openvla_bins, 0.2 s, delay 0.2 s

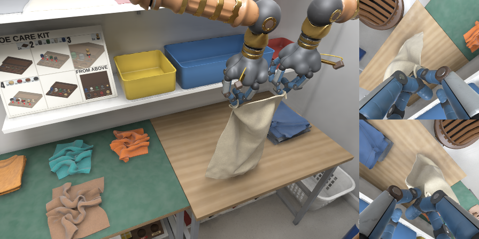R 377 -106 832, -5 68 74, -94 22 -27, 2, tips 0 -7 176, -21 0 142, -1 14 177, -72 0 179. L 192 -63 780, -6 68 73, -94 21 -27, 1, tips 0 7 176, -21 0 142, 0 -14 177, -72 0 179. Base. Camera 920, 1 -77 -64

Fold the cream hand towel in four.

125 129 141 131 128 128 0 128 128 128 128 128 128 128 128 128 128 128 128 125 129 141 132 127 129 0 128 128 128 128 128 128 128 128 128 128 128 128 128 128 128
